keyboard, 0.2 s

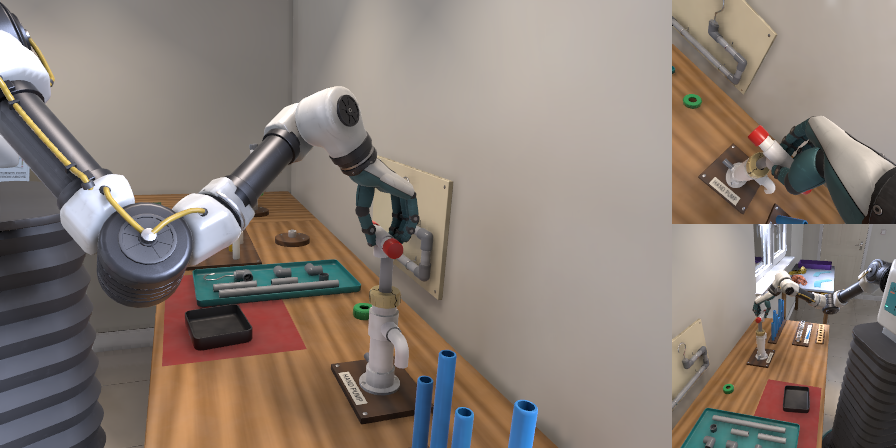R 82 229 788, 2 100 1, 89 -2 46, 19, tips 16 31 123, 20 66 125, 5 63 125, -12 60 121, -28 62 110. Base. Camera 1313, 1 26 97, 100 -3 0

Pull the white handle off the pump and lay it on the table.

> s1 x15
